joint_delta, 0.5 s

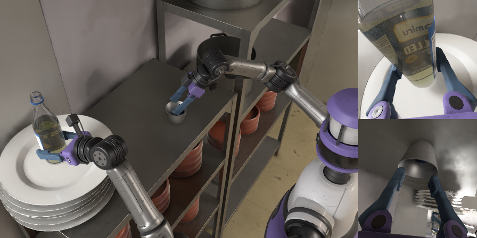R joints 112 10 -71 66 -91 83 -160, 595 23 1371, 47 40 -79, -64 76 0, 50. L joints 103 39 -51 58 -131 68 16, 727 441 1480, 94 11 -33, 12 -99 1, 63. Torso joints 315. Camera 63 825 2258, 39 -59 -71, -84 -54 0

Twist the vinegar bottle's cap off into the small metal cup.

R501500500500500500500500 L503499498498500505497537
